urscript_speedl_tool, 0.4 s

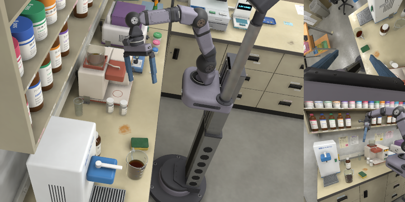R 81 961 1101, 25 88 -41, -75 44 49, 128. Camera 2204, 9 70 71, 99 -13 0

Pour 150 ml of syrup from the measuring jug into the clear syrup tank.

speedl(in_tool([0.092, 0.017, 0.238, 0.39, 0.54, -1.02]), a=5)
rq_move(0)
